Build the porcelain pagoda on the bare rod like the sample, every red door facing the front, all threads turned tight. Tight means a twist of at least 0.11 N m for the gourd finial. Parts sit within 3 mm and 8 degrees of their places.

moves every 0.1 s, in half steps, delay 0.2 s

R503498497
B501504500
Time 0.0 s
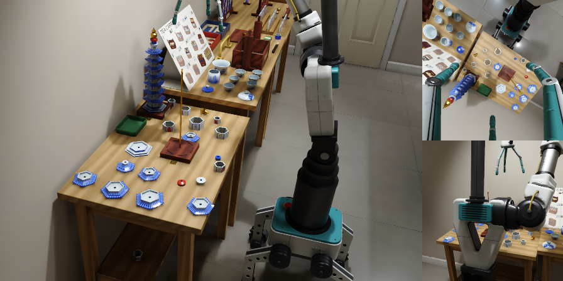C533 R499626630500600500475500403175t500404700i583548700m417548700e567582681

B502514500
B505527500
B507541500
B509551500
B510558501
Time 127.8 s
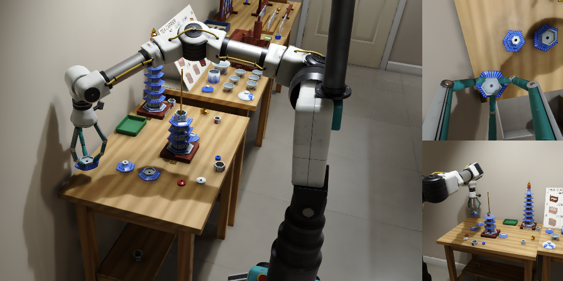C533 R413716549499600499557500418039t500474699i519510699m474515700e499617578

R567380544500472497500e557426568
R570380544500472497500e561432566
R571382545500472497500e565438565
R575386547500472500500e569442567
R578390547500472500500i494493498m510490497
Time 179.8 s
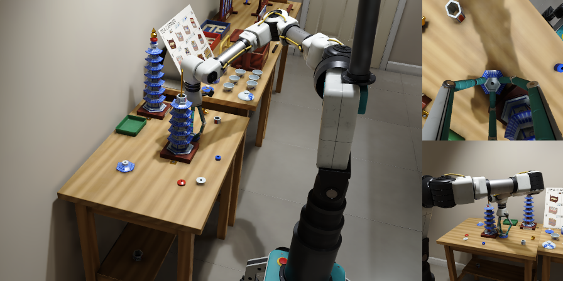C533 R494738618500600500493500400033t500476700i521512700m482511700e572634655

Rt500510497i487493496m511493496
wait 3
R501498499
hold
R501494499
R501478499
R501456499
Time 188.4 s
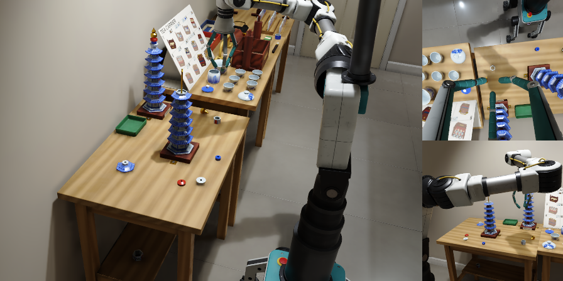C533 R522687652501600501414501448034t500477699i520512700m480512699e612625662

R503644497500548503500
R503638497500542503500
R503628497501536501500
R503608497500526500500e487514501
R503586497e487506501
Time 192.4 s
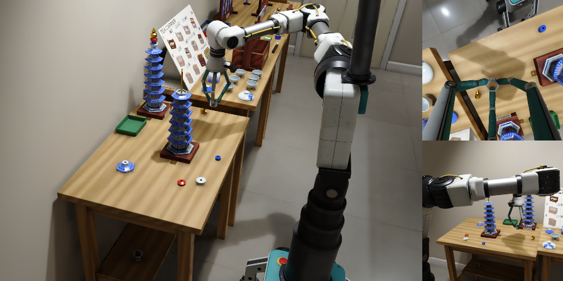C533 R514709640500600500412500453023t500482699i515509699m484508699e602625662

R454384417500430500500
R456380423500430500500
R461376427500430500500
R463372433500430500500e445440472
R467370437500430500500e448438469
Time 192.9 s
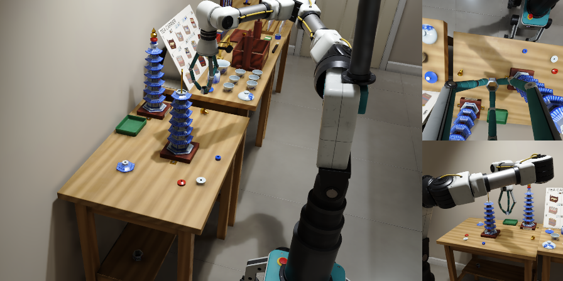C533 R503684623499600500449500414023t500482699i515509699m484508699e588614658

R469366441500430500500e451438466
R471364444500430500500e451440464
R470366443500432500500e448444461
R467376440500434500500e444448456
R458410424500446500500e437454452
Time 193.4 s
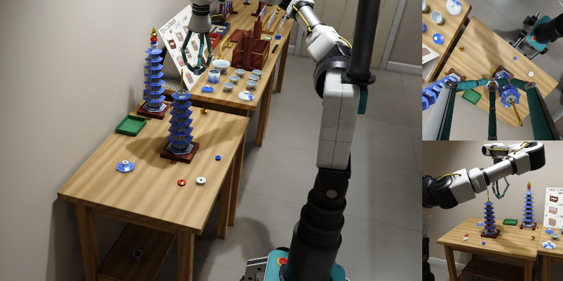C533 R496657611499600500496500400023t500482699i515509699m484508699e577601651

R451450411500462500500e429466449
R452484413500478500500e433478453
R461504427e446490463
R477508453500496500500
R489504474
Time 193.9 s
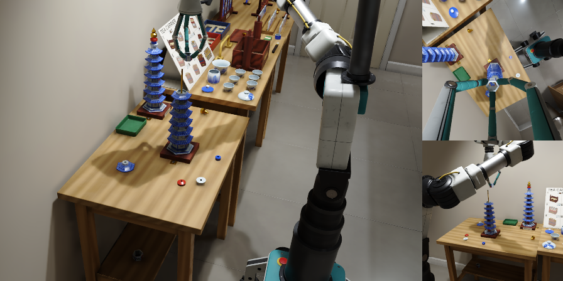C533 R488646597500600500522500403023t500482699i515509699m484508699e564593641

hold
hold
hold
R501514499499498501500
R503534500497498500500
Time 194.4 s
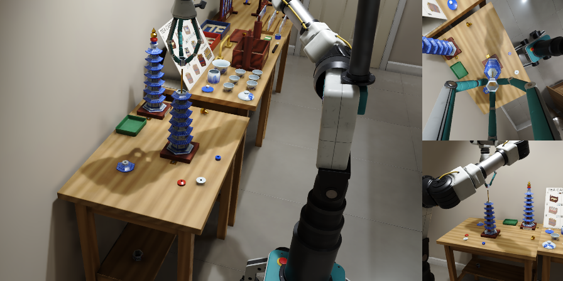C533 R485647593500600500523500403023t500482699i515509699m484508699e562593640

R503562500497498500500
R503586497e504538521
R503600497
R503604497
R503588497
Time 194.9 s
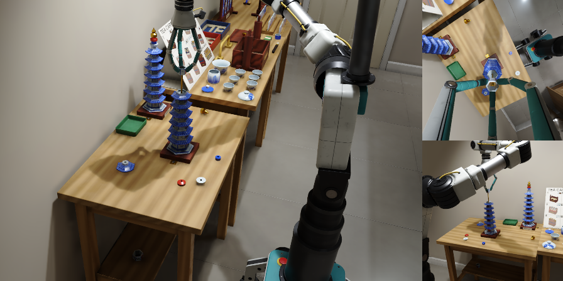C533 R485662593500600499524499403023t500482699i515509699m484508699e562599643

R503568497
R502544496
R502528496
R500514497
R501506499t500507498i490494496m510495496
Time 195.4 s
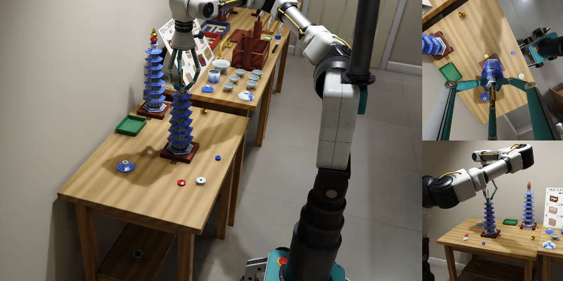C533 R485674593500600499524499403023t500482699i515509699m484508699e562605645

Rt500502499i497498499m504498499
Rt500499500i501500500m499500500
Rt500499500i501501500m499501500
Rt500498500i501501500m498501500
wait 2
Ri502501500m499501500
Rt500500501
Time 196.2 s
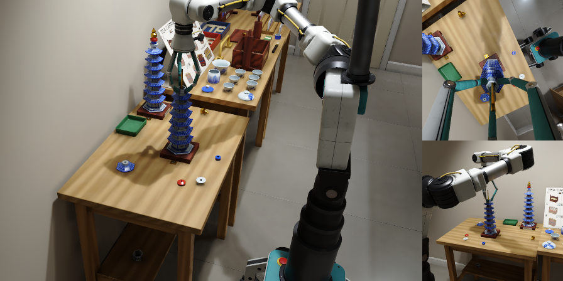C533 R485675593500600498524499403030t500479699i518511699m481510699e562606645

Rt500499501
Ri501500500
R502482496e503488497
R502452496
R502416496t500502500i498499500m502499500
R502384496t500506498i493496498m507496498
R492374491500508500500t500501500i499499500m501500500e495450474
R474380481500522500500t500504499i495497499m505497499e480442459
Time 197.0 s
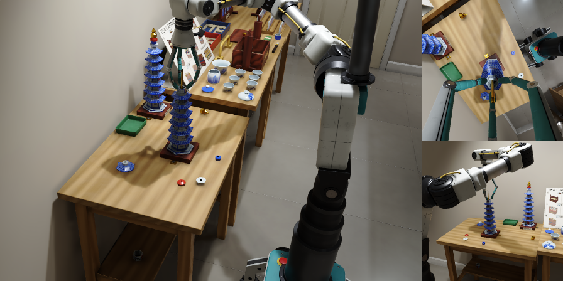C533 R485667593499600498524499403028t500479699i518510699m482510699e562601644

R447408462501542499500t500498501i502501501m498501501
R419446445501564499500m498501501
R397476433501578499500t500498501
R387492425500586500500
R386496424500590500500e410482389
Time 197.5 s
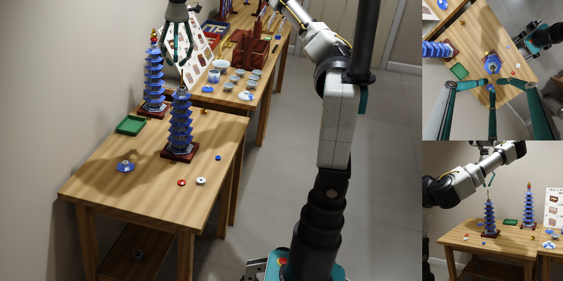C533 R476648588500600499499499400025t500480699i516509699m484509699e552591631

R386496424500590500500e415486379
R390502428501590501500
R400514433501590501500
R415534443501590501500
R434554455501592501500e451524423
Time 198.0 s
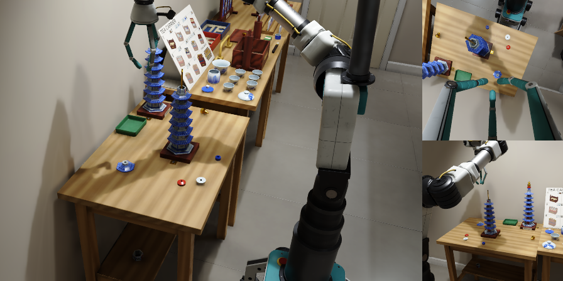C533 R450648572501600499435500424026t500481700i516510699m483510699e534588607

R451574466501592501500
R464590474501590501500
R474602481501590501500
R482614487501590501500e479538490
R490622490500590500500e483540497
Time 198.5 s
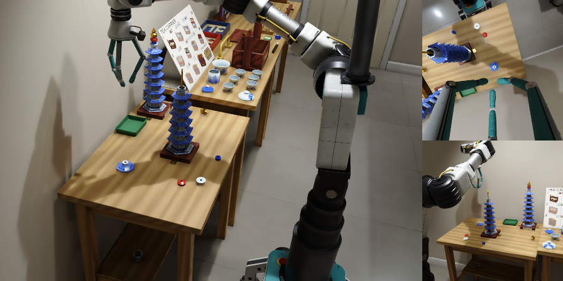C533 R439662565500600500404500471026t500481700i516510699m483510699e526594596

R497628494500590500500e486538500
R500632497500592500500
R501634499501592501500
R503636497501592501500
R503636497501590501500e480552491
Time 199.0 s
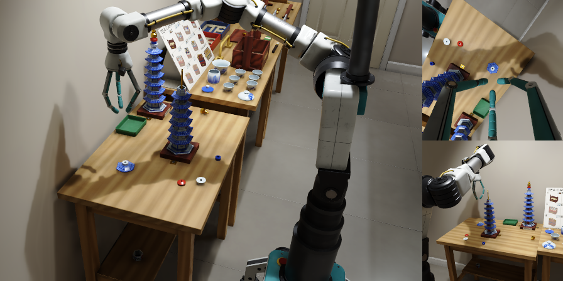C533 R437690564501600500409501541026t500481700i516510699m483510699e523602596

R503634497501586501500e478554483
R503632497500576500500e479566487
R503618497501560501500e482576498
R503598497499538501500e484570501
R501568499500520503500e489550500
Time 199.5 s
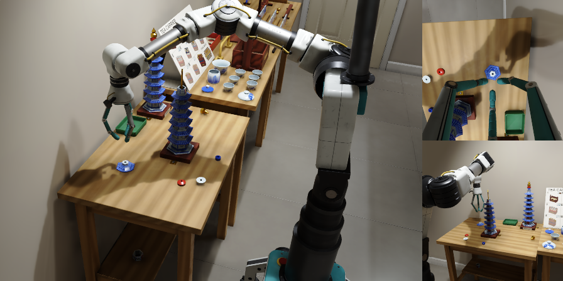C533 R437715564501600500442500581026t500481700i516510699m483510699e519613594

R501536499
hold
R503504497500502500500
hold
hold
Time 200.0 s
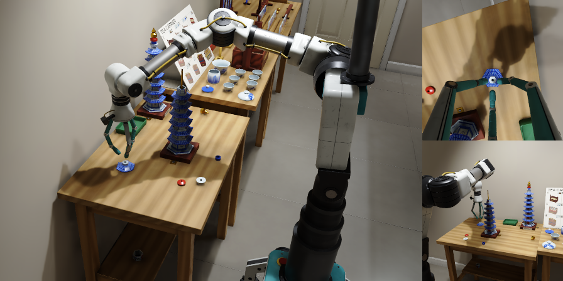C533 R437727564500600500453500588026t500481700i516510699m483510699e518619594

R503522500
R504546502
R504558502
R503552500
R503532500
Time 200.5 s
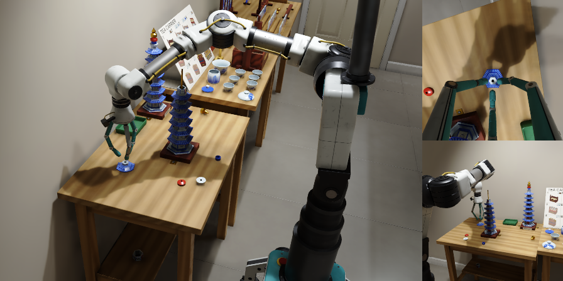C533 R438732565500600500453500588026t500481700i516510699m483510699e517623594

hold
hold
Rt500503500i498499500m502499500
Rt500505500i496498500m504498500
Rt500505500i496498500m504498500
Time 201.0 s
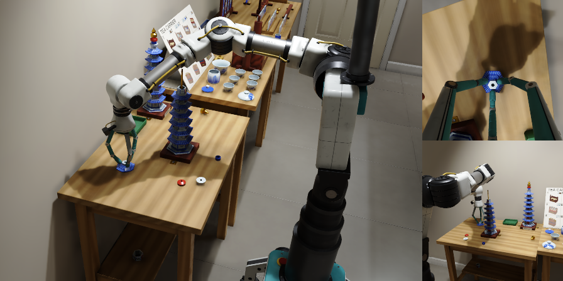C533 R438737565500600500453500588026t500481700i516510699m483510699e517626594

Rt500505500i500500501m504498500
Rt500500499i501500500m504497500
Rt500504498i494496498m505497498
Rt500508497i488493495m509494496
hold
Rt500508498
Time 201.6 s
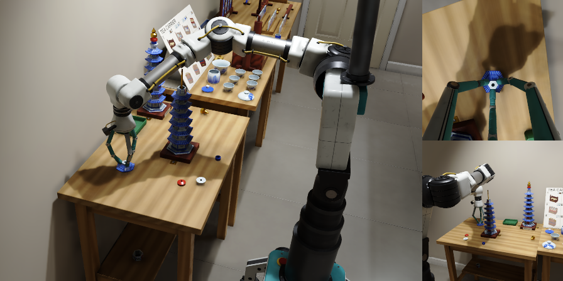C533 R438737565500600500453500588018t500485699i514508700m488507700e517626594

Ri490494497
hold
hold
R501480499
R501460499
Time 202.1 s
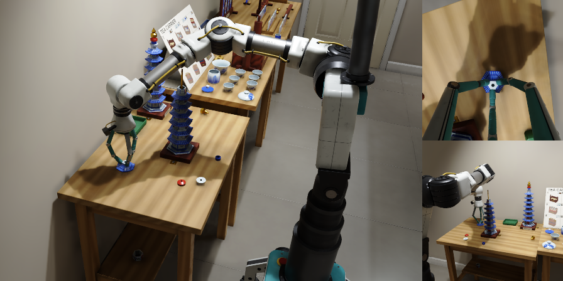C533 R438737565500600500453500588017t500486699i513508699m488507699e517626594

R504428499e507460507
R510404502500502500500e512442513
R518386507500504500500e519426520
R531376515500508500500t500509498i489492496m511495496
R539370521500510500500t500510497i487492495m512494495
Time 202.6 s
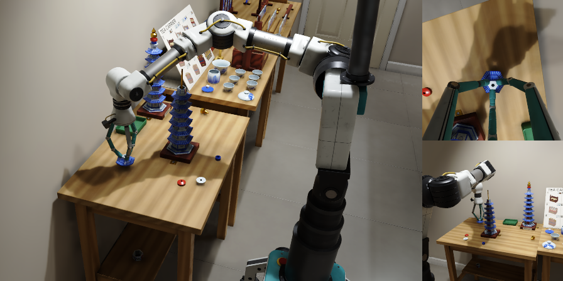C533 R438726565500600500454500589017t500486699i513508699m488507699e519616596

R545368524500510500500t500511496i486491494m514493494
R548368526501510499500e549416539
R549368525501510499500i485491494m513492495e550420535
R549366525501512499500t500510497i486491494e554424534
R549366525499512499500e553428529
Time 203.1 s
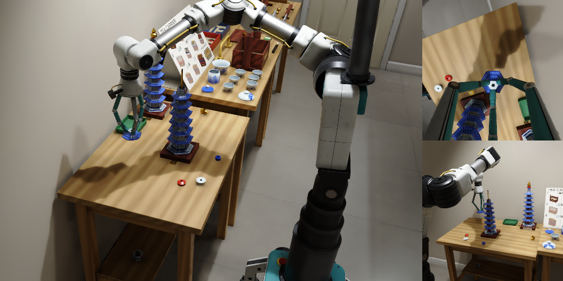C533 R447698571499600500460500592016t500487699i514508699m488508699e529597606

R549366528499512499500
R549366528501510499500
R550366527501510499500
R549366525501512499500e556448521
R549366525500512500500e555448517
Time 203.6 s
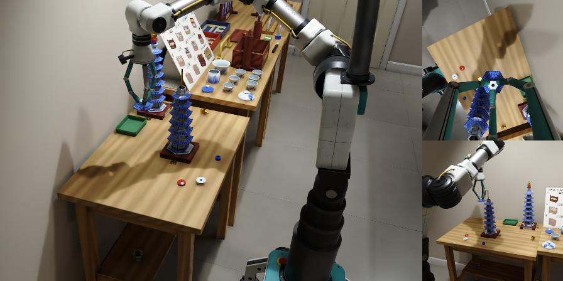C533 R456673576499600500467500594016t500486699i513508699m488507699e541583612

R552370528500512500500e555450514
R563388534501510499500e563458525
R578412544500508497500e571466540
R591450551
R596480554
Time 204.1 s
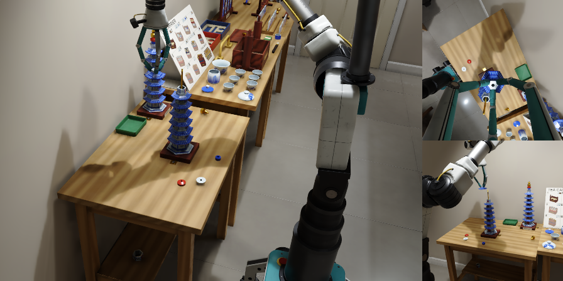C533 R467648582499600500475500597016t500486699i513508699m488507699e555572617

R587502550500502500500e569514572
R570510538t500508497i487493495m511494496e552528566
R543510522t500506498i490494496m508495497e529528547
Ri489494496
R508500500501500499500m509495497
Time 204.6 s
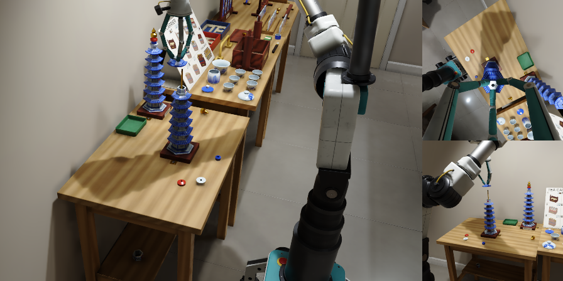C533 R484646592499600500476500597016t500486699i513508699m488507699e569574630

hold
hold
hold
R503510497
R503526497497498500500
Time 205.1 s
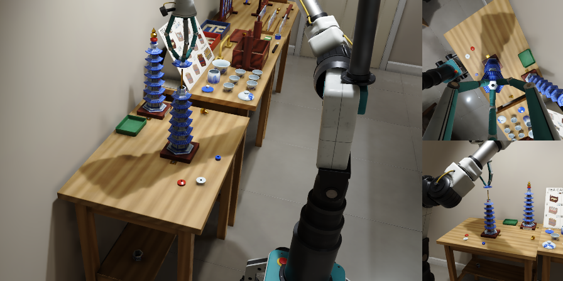C533 R485646593500600500477500597017t500486699i513508699m488507699e569574631

R503542497
R503554497
R503574497
R503592497e488532520
R501588499
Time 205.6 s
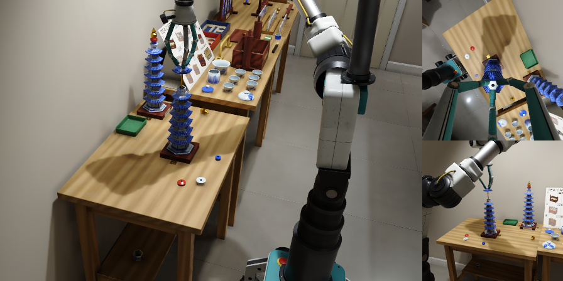C533 R485655593500600499476501597017t500486699i513508699m488507699e568578633

R500568497
R502538496
Rt500505499i492495497m507496497
Rt500502499i497498499m502499499
Rt500499500i501500500m499500500
